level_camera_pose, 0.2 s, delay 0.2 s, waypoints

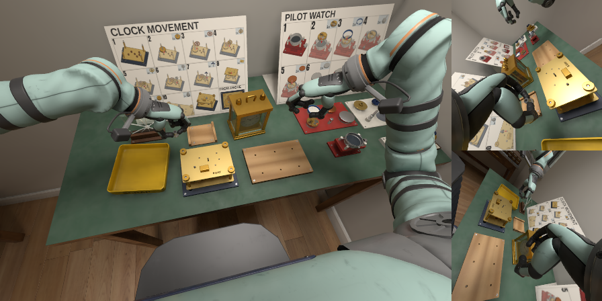R 189 322 295, 0 100 0, -93 0 36, 12, tips 14 22 90, 15 56 91, 5 37 62. L -120 389 283, 2 100 -4, -88 0 -47, 4, tips 15 -26 90, 15 -47 92, 6 -37 53. Base. Head -12 53. Camera 534, 2 86 52, 100 -2 0
R547581324500600500407500536012t500500500i500500500m500500500 L470597321502600496412500453004t500500500i500500500m500500500 B500500500 E500500

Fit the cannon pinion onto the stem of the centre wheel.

Ri500499500 L480599315502600495408500460001t500494497i501506496m500501501
